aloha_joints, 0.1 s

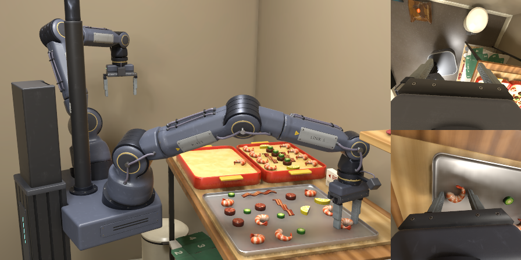R joints 45 52 17 44 -31 75 65, 513 -600 31, 0 0 -100, -100 9 0, 58. L joints -10 -7 -31 95 -23 84 54, 311 431 265, 0 0 -100, 96 -27 0, 110. Torso joints 518. Base. Camera -488 -1331 601, 54 80 -25, 83 -56 0
[-0.169, -0.129, -0.541, 1.660, -0.394, 1.463, 0.944, 1.00, 0.783, 0.913, 0.305, 0.767, -0.547, 1.301, 1.141, 0.52, 0.518, 0.000, 0.000, 0.000]

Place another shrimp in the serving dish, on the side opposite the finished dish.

[-0.169, -0.129, -0.541, 1.660, -0.394, 1.463, 0.944, 1.00, 0.783, 0.914, 0.304, 0.765, -0.547, 1.302, 1.141, 0.39, 0.518, 0.000, 0.000, 0.000]
